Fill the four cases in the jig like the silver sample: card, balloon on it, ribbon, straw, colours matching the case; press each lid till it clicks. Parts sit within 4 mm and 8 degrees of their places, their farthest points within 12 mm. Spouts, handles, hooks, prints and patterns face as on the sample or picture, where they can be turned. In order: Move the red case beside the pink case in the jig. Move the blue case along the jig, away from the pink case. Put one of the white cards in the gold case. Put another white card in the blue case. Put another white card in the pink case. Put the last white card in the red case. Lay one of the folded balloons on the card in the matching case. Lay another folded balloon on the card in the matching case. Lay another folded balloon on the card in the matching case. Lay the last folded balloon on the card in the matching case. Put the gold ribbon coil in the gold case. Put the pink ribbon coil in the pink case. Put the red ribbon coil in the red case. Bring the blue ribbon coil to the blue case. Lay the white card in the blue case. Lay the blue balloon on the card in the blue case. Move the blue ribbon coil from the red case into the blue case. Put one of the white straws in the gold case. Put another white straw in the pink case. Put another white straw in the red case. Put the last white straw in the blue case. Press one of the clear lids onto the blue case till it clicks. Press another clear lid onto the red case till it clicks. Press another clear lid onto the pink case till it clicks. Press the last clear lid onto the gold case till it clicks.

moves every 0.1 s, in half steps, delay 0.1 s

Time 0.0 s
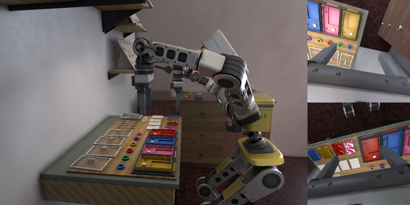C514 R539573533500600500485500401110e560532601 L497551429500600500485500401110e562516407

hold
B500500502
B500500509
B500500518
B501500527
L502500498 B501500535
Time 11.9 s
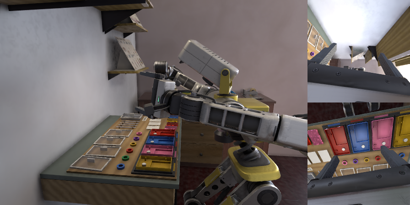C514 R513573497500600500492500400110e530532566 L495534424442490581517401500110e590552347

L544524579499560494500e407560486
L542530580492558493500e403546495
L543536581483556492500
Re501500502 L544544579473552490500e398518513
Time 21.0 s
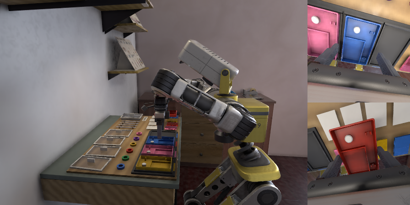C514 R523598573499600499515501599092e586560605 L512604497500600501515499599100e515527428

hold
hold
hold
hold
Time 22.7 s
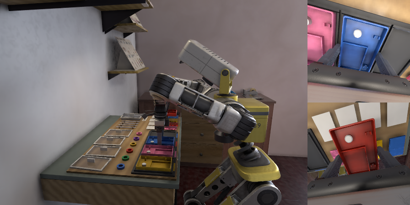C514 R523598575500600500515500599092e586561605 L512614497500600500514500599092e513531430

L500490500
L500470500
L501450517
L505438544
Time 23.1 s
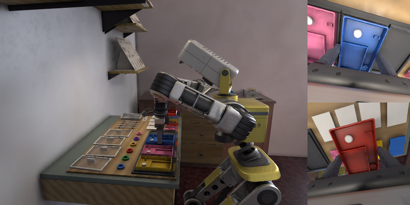C514 R523598575500600500515500599092e586561605 L512609498500600500514500599092e514529430

L514448575
L515472597
L516504599
L512532587
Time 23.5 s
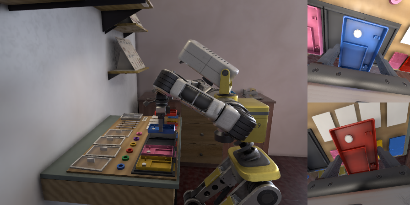C514 R523598575500600500515500599092e586561605 L515602516500600499514501599092e518530446

L509544562
L503544530
L501532506
L499516498
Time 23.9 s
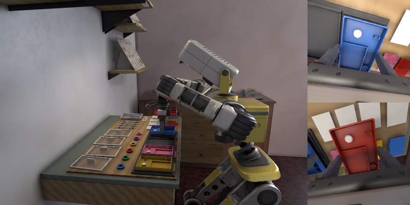C514 R523598575500600500515500599092e586561605 L516611524500600500514500599092e519536455

hold
hold
hold
L500506500
L500514500
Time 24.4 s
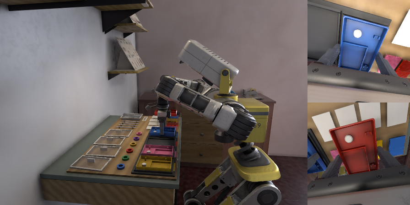C514 R523598575500600500515500599092e586561605 L516612524500600500514500599092e519537455

L500516500501502497500
L500512500501502497508
L500506500500500500500
hold
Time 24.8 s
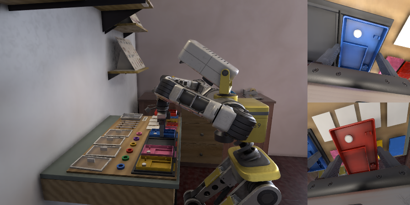C514 R523598575500600500515500599092e586561605 L516614524501600500515500599100e518538455

L500500500
R499500498 L499496498
R496500482 L498482496
R495500461 L498464490
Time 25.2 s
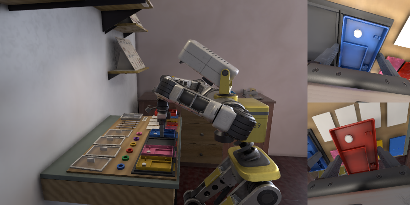C514 R523598573500600500515500599092e586560605 L516613524500600500515500599100e518537454

R491500434 L487458459
R488502413 L474460426500500500460
R486502400e434436482 L466468405500500500460e483462408
R484504397 L465474399500500500460e488466404
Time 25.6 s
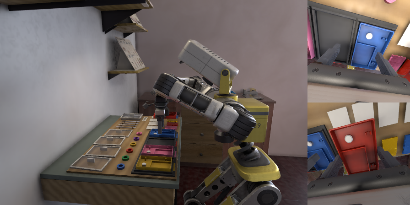C514 R521598556500600501515499599092e575550603 L511605510500600500515500599063e516531441

R484504397 L466480399500500500483
R484506395 L465482397
R483506395 L465482397
R485506394e414448435 L465484397
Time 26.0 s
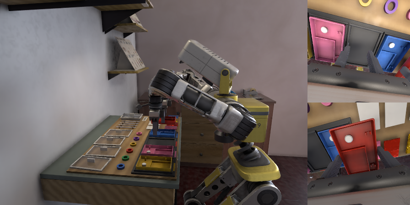C514 R517600535500600501515499599092e557538594 L504600489500600501515499599046e514527419

R483508395e418450426 L465486397
R483510395e420464420 L465486397
R484514397e424476414 L466486399
R485518399 L465488397
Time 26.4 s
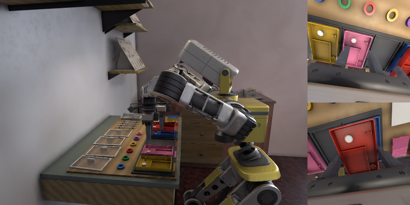C514 R514602512500600501515499599092e540529577 L496597467500600501515499599046e518527399

R486526409 L465488397
R487534426 L465488397
R493536457 L465488397
R497532484 L465490397e534514437
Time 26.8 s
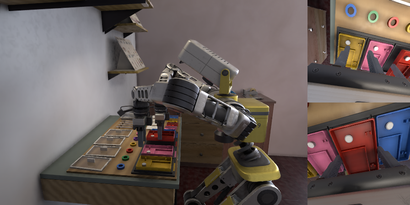C514 R512609497500600501515499599092e529530563 L489595445500600501515499599046e524531382

R500518500 L466490399e534514446
L466490399e532518452
L465490397e530520455
L465490397e528520460
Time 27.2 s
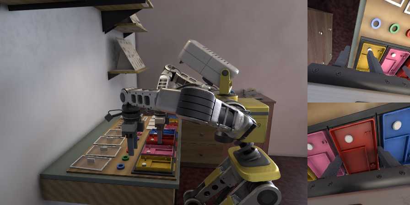C514 R512611497500600500515500599092e528531562 L481593423500600501515499599046e531535371

L465490397e525518468
L465492397e521516475
L468490404
L471492414
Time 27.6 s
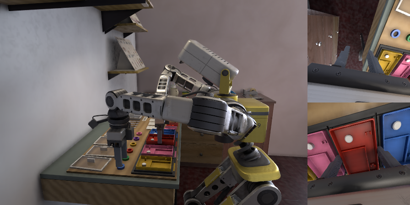C514 R512611497500600500515500599092e528531562 L474591402500600501515499599046e536538365

L478496435
L485498459
R500500500 L493498481
hold
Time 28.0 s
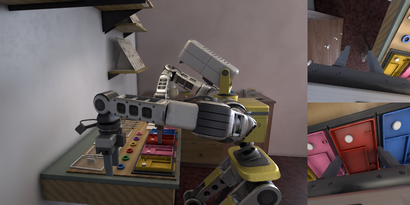C514 R512611497500600500515500599092e528531562 L471590392500600501515499599046e537540364

L500500500
hold
R500502500 L500500500499500498500
R498508501
R497514499
R497514499
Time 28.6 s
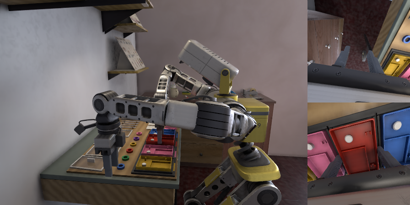C514 R512612497500600500515500599092e528532562 L471590392501600500515500599046e537540364

R500512500500500500508
hold
hold
hold
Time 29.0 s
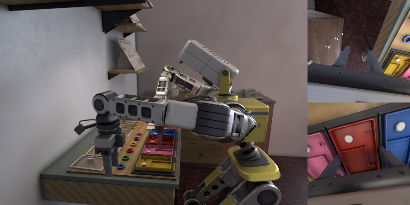C514 R512614497500600500515500599100e527532562 L471590392501600500515500599046e537540364

R500496500
R500482500
R498468505
R493458532
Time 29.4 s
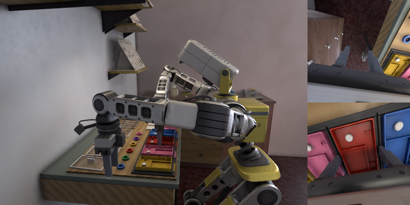C514 R512611497500600500515500599100e529531563 L471590392501600500515500599046e537540364

R490456562500500500463
R485466585
R483478594e554508572
R483488599e557514568
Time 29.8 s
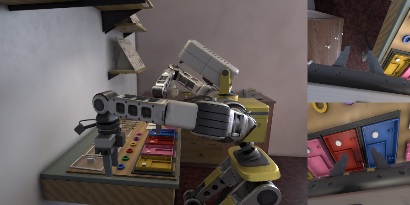C514 R509603513500600500515500599063e539531577 L471590392501600500515500599046e537540364

R485492600e556520562
R483496601502500499500
R481500600
R483506599
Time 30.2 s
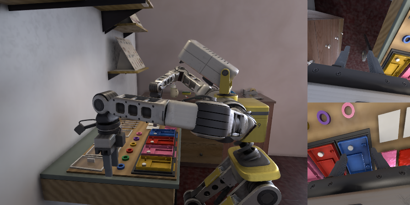C514 R505602535500600500515500599063e550537590 L471590392501600500515500599046e537540364

R484510596
R486518586
R486524573
R490528545
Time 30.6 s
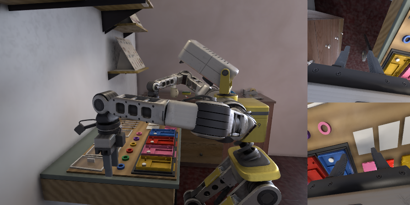C514 R502606553500600500515500599063e559544597 L471590392501600500515500599046e537540364

R495528518e504504503
R499518503
R500504500500500500500
hold
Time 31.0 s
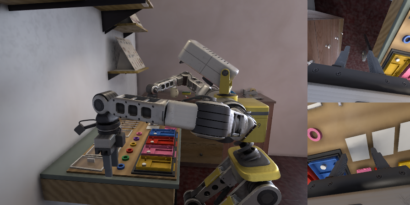C514 R501610555500600500515500599063e559545597 L471590392501600500515500599046e537540364

hold
R501512497e496512502
R501526497e495522504
R502534499e495522504
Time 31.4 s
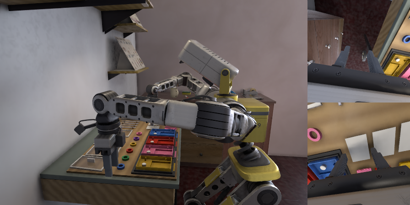C514 R502612555500600500515500599063e559547598 L471590392501600500515500599046e537540364

R500530500
R500522500
R500516500
hold
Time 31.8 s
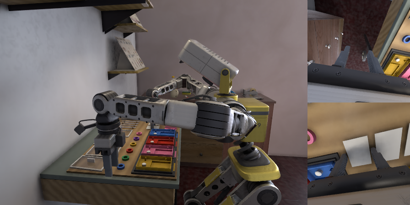C514 R502617555500600500515500599063e558549598 L471590392501600500515500599046e537539364

hold
R500500500500500500494
hold
hold
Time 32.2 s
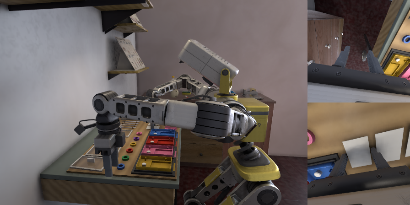C514 R502618555500600500515500599057e558549598 L471590392501600500515500599046e537540364

hold
R500498500
R499480498
R499460489
